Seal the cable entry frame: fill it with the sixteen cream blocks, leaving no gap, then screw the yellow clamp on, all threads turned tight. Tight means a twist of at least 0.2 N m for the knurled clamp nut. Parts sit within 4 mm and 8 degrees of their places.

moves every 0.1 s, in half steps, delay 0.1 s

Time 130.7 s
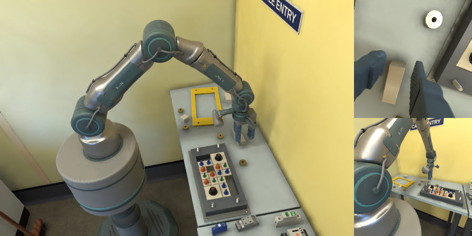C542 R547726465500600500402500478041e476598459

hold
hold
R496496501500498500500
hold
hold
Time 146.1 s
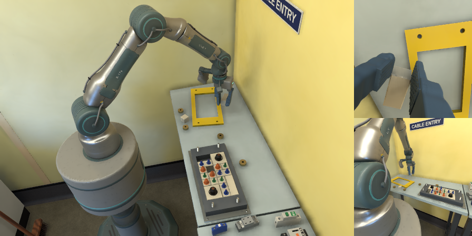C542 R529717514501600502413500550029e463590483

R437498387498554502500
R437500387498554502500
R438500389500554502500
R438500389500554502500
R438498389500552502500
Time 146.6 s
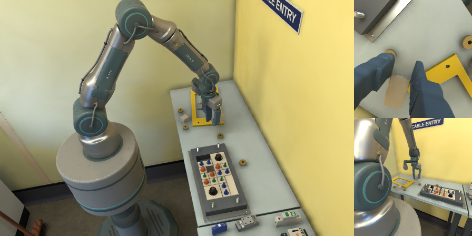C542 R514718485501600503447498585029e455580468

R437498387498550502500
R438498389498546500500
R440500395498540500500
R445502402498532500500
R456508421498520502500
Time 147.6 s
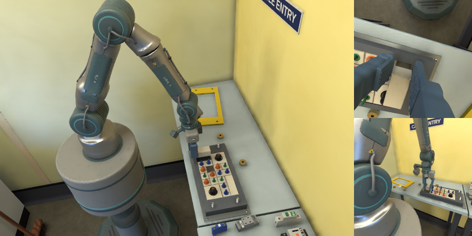C542 R495720450501600502487498599029e447574451

hold
hold
R496498502
hold
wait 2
R500514500500498498500
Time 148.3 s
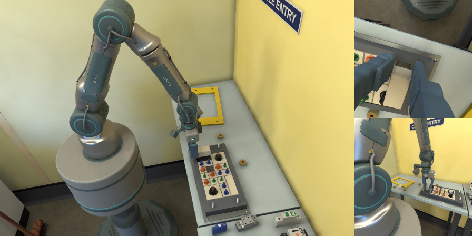C542 R495720450501600502486498599029e447574451

R502530502
R502536502500498498500
R500530500
R496524501
R496520501
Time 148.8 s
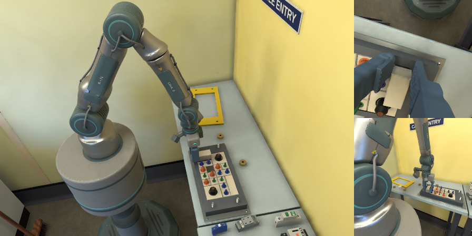C542 R496728450502600502485498599029e454578451

R498514502
R498510502500500500510
R498504502500500500508
hold
hold
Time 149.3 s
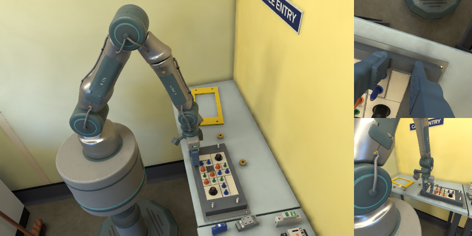C542 R496731450502600502485499599038e457580451

hold
R496496502
hold
hold
R498498502
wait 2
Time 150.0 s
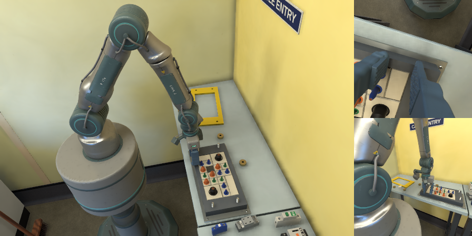C542 R496731451502600502485498599037e456580451

R498474500
R496450502
R496446517500498498500
R494462535500494500505
R494478563500490500500
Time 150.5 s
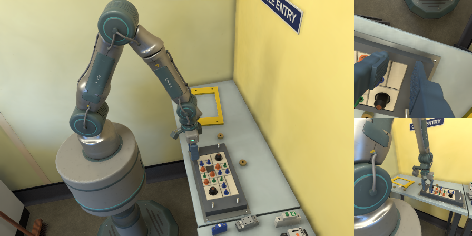C542 R495723453503600502484499599037e450576452

R491488588500484500500
R483494603500480500500
R481498607500478500500
R479498607500476502500
R479498607500476502500
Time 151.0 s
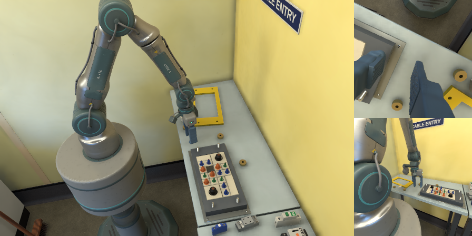C542 R492721479502600501467500594042e446574466

R481498607500474500500
R479498607502474500500
R479498607502476500500
R481500607502478502500
R483506603502480502500
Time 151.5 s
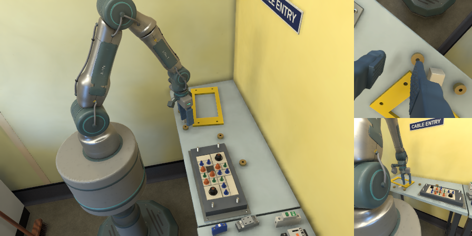C542 R487721506501600500448501585042e443576480

R484516597502482500500
R485528572502488500500
R490534548502494500500
R495524521
R499508506
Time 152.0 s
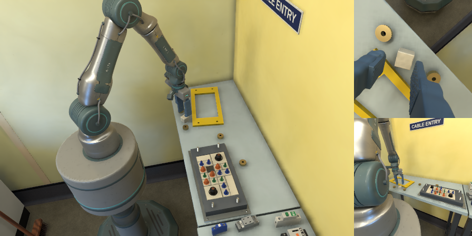C542 R484727523501600500440500580042e445582492

hold
hold
hold
hold
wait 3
R499518496
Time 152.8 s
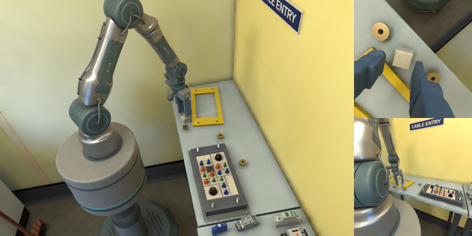C542 R484727523501600501440500580042e445582492

R498538496
R498540496
R498526496
R499514494
R501506494
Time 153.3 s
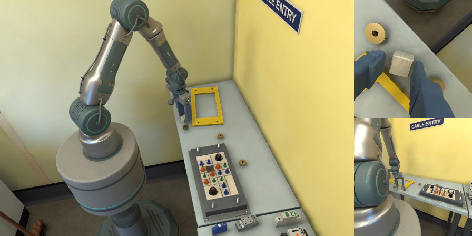C542 R484735523501600501440500580042e450586495

R503500496
hold
hold
R498498498500500500460
R498498498500500500460
R498498498500500500460
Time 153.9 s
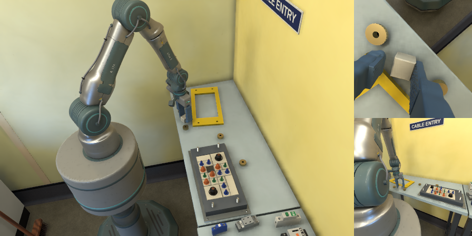C542 R484736522501600501440500580042e450587495

hold
R498498498500500500470
hold
R500494498
R500474498
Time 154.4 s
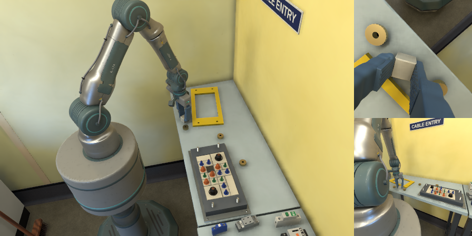C542 R484736522501600501440500580029e450586495

R499448496
R502422486500502500500
R508412469500506500500
R518430439500512500500
R527460412500516502500
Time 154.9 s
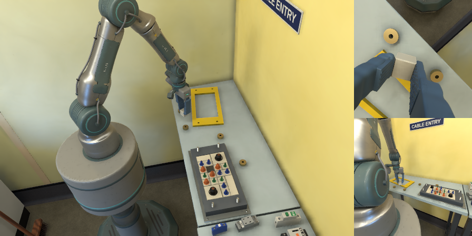C542 R486720518501600501442500582029e443578487

R531484395498518502500
R533494391498520500500
R530498389498520500500
R530498389500520500500
R533498391500522498500
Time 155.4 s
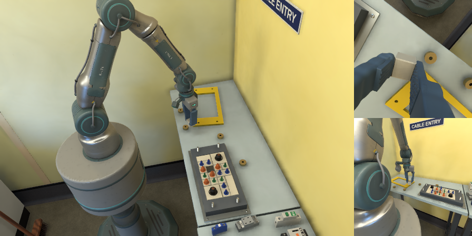C542 R495717489500600502458498591029e444574470

R533500391498522498500
R533500391498520498500
R533500391498520500500
R535498391498520500500
R533500391498518500500
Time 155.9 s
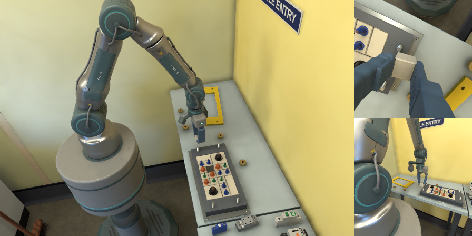C542 R504717461500600502476498597029e449575456

R531502393498516498500
R529504397498514498500
R526508416498510498500
R518512437
R510510466
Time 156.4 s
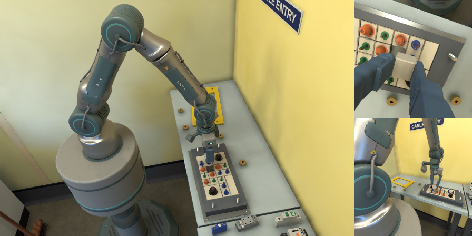C542 R511719438501600502486498599029e454579445

R502502488
hold
hold
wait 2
R496498502
R497498504
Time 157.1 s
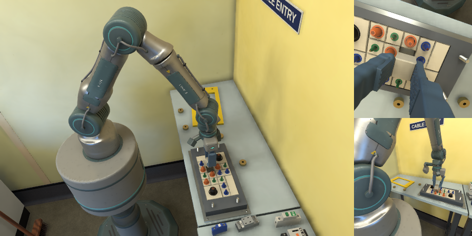C542 R512719436501600502486499599029e455579444

hold
hold
hold
R498510500
R498522498498500498500
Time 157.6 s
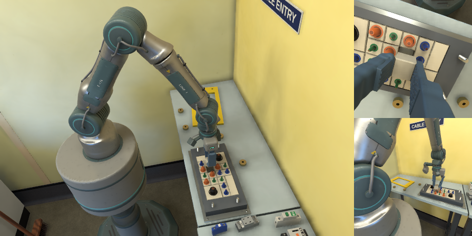C542 R511720436501600502486499599029e455579444

R498526498
R496520501498500498500
R496512502
R498506502500500500510
R498502500500500500508
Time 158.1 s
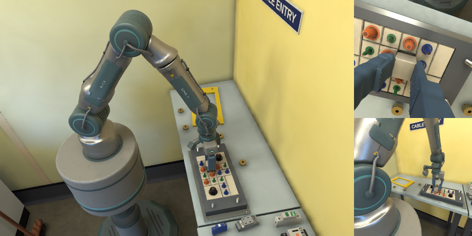C542 R511725436502600500486500599029e458582444

hold
hold
hold
R498496502
R499496504
hold
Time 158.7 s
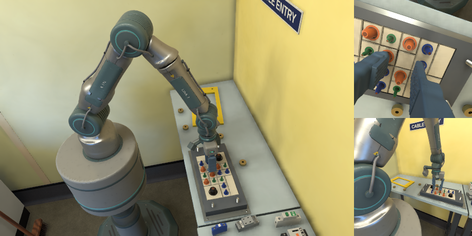C542 R512725436502600500486500599037e459582444

R496498502
hold
hold
R500482516500494500500
R505470538502488500493
R512472575502476500500
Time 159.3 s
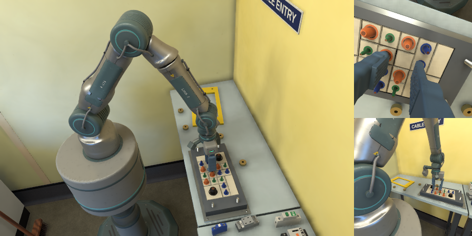C542 R512724439502600500483500599037e457581446

R518486607504464501500
R522494628506454503500
R523498632506448503500
R523498634506442503500
R521496636509438505500
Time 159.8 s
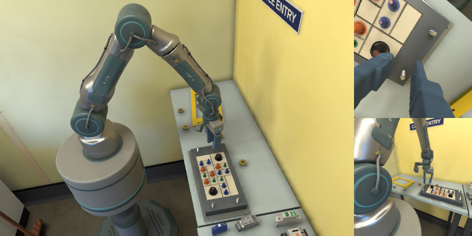C542 R516721464499600503454497589030e459582458

R521498636509436505500
R521498636509436505500
R521498636507436507500
R523498634505438507500
R523498634505440507500
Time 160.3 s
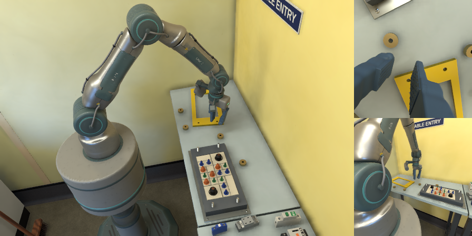C542 R522721499491599506414489550030e464589475

R523500632503444508500
R522510626503452506500
R519522615502460504500
R512536581502474502500
R508544549502488502500
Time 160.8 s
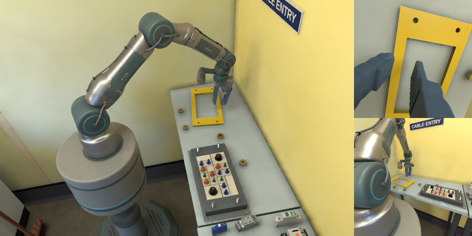C542 R528724534483599500402483504030e472607496

R503530520
R501510504
R499498496502500498500
hold
hold
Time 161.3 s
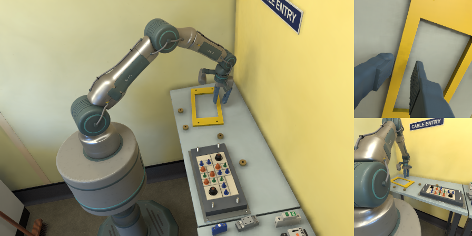C542 R529729538483598501402483501030e473611498

hold
hold
hold
R498496496
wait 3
R498516498
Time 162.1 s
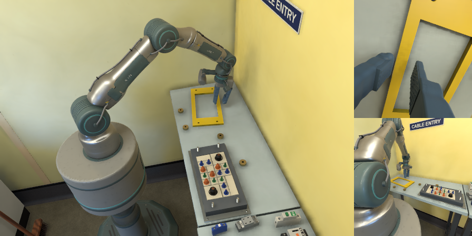C542 R529729538483598501402483501030e473611498

R498532498
R498538498
R500530500
R498524498
R500520498
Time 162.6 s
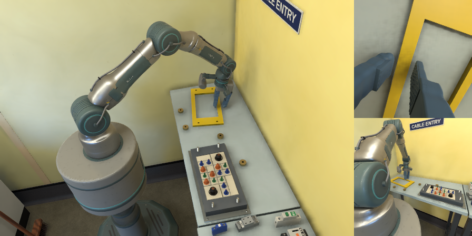C542 R529736538482598501402482501030e475615499

R500514498
R502510500
R500504500
R500504500
R500504500500500500471
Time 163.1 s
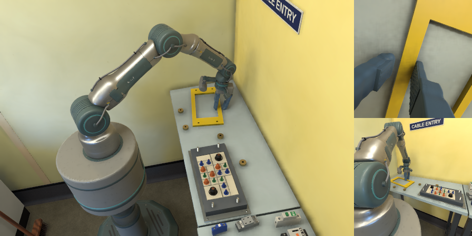C542 R530739538483599501401483501029e476617500

hold
R498504498500500502500
hold
hold
hold
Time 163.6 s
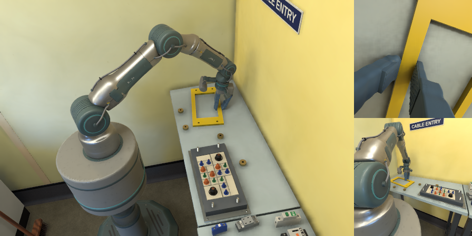C542 R530740538483599501401483501020e477618500

hold
hold
R496490499
R496476499
R498456498
R498440498
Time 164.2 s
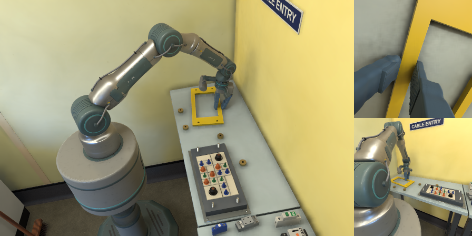C542 R530737538483599500401483501020e475615499

R500430498
R499428496
R499426480
R499430458502498502500
R499448432502496502500
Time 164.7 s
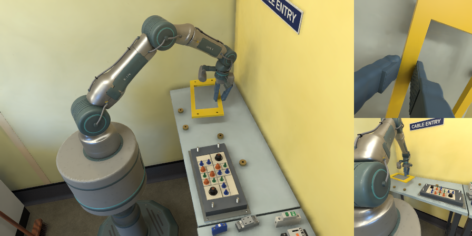C542 R530720534484599500401484500020e471605494

R499470413
R500488405501498504500
R500492403
R498496404498496502500
R498494404
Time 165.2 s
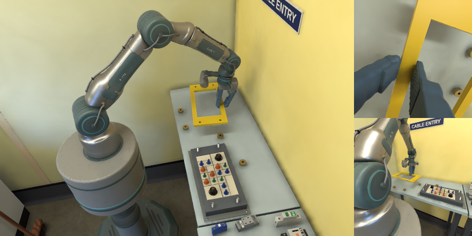C542 R530717511483599500401483497020e470597482

R498494405500496502500
R498494405
R498494404500496502500
R498494404
R498494405498496502500
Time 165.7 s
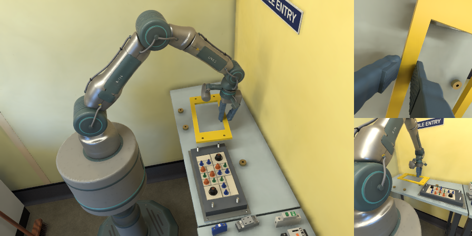C542 R531717486484599499402484493020e470593470

R498494405501496504500
R500494407500496502500
R498494405500498502500
R496494406498498502500
R498494405500496502500
